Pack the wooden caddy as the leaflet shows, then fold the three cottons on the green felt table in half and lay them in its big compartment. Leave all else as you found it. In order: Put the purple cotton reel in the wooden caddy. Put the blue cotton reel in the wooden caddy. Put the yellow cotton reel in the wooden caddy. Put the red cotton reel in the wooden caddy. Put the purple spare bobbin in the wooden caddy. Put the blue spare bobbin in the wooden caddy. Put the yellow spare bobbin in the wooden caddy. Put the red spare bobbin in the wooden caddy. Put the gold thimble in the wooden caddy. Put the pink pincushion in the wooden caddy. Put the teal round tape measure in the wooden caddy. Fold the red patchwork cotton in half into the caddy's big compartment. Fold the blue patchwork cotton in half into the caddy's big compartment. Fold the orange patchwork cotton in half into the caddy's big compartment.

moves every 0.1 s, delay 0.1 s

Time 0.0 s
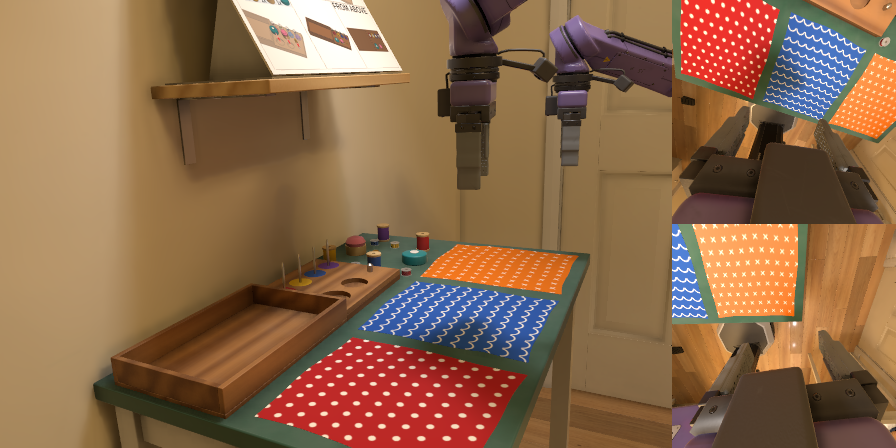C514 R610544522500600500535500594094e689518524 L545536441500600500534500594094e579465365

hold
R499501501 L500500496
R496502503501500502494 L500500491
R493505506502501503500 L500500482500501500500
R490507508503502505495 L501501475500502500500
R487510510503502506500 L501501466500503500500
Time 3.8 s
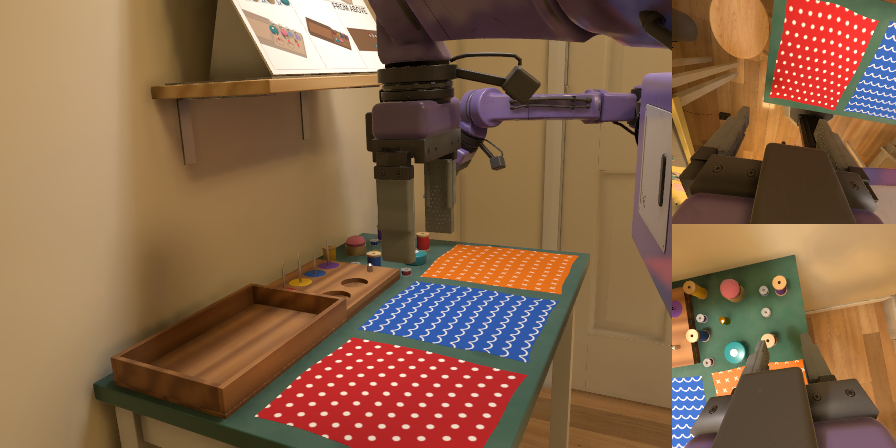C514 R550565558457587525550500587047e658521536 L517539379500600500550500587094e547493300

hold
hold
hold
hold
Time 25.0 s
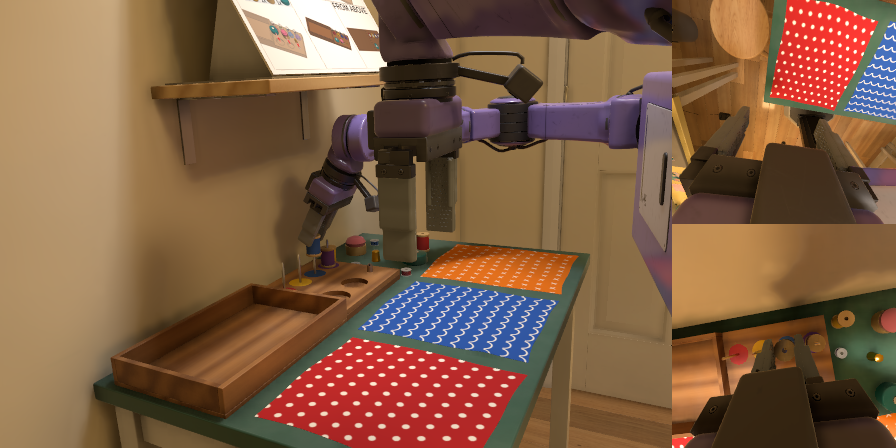C514 R484573507457587525550499587029e585524527 L518539378500600500550500587094e547493300

R500515500
R500515500
R501514500
R500510500
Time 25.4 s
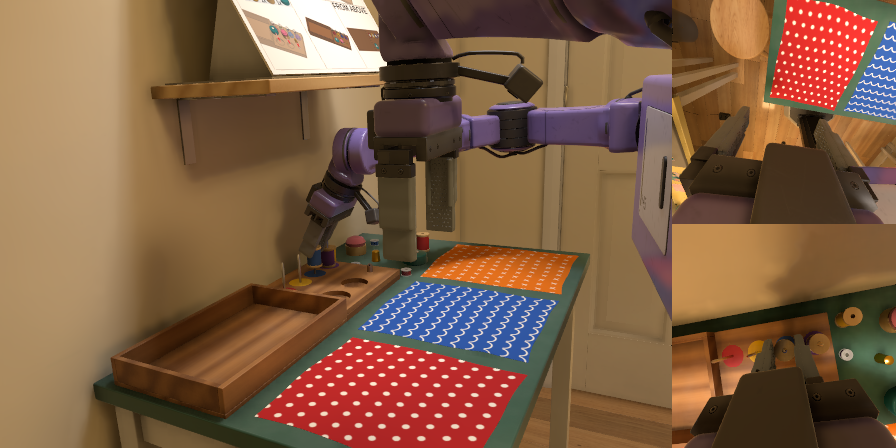C514 R484578507457587525550499587029e584526527 L518538378500600500549500587094e547494300

R500507499
R500504500
R500503500
R500502500
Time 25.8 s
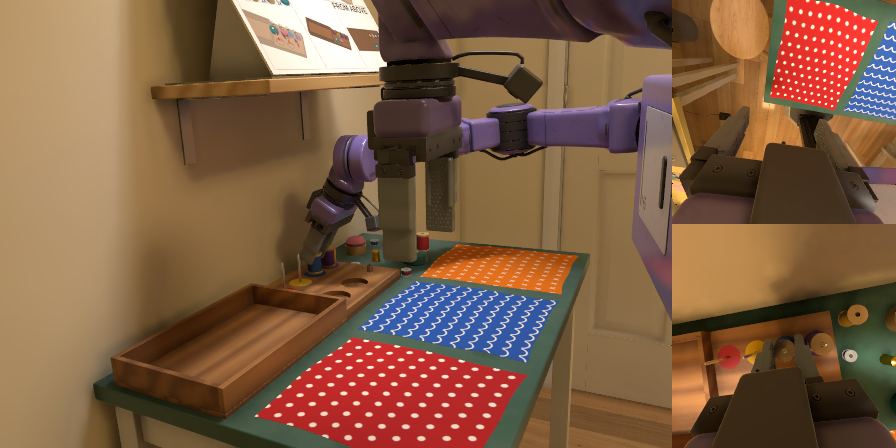C514 R484580507457586525550499587029e584527527 L518538378500600500550500587094e547494300

R500502500
hold
hold
hold
R500500500500500500510
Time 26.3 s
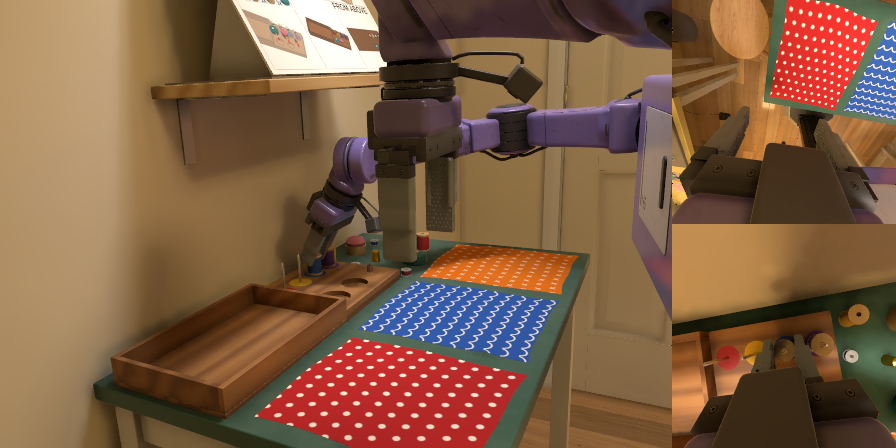C514 R484581507457586525550499587029e584527527 L518538378500600500549500587094e547494300

R500500500500500500509
hold
hold
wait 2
R504496498
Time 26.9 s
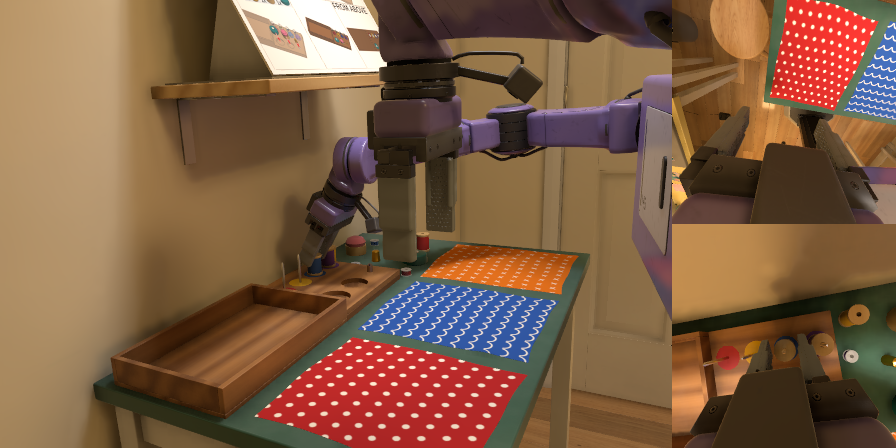C514 R484581507457586525550499587038e584527527 L518538378500600500549500587094e547494300

R509493495
R514488492e509498506
R518485491
R521485496
